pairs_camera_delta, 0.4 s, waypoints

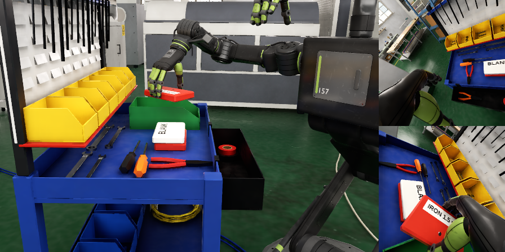R -66 -113 1113, -1 96 29, -69 20 -70, 84, tips 15 -3 125, 21 96 125, 4 97 125, -13 97 122, -27 90 109. L 200 -257 820, -1 96 29, 80 -17 58, 96, tips 15 12 123, 21 -106 124, 4 -106 125, -13 -107 122, -28 -104 102. Camera 1130, 1 -96 -29

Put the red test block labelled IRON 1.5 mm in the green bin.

R: position x=+4 y=-6 z=+83 rotation rx=+0.3 ry=-26.3 rz=-8.0 grip=-15 thumb thumb_x=+0 thumb_y=+32 thumb_z=+0 index index_x=+0 index_y=-19 index_z=+1 middle middle_x=+0 middle_y=-10 middle_z=+0 ring ring_x=+0 ring_y=-4 ring_z=+0 little little_x=-1 little_y=+3 little_z=-1 | L: position x=+0 y=+0 z=+0 rotation rx=+0.0 ry=+0.0 rz=+0.1
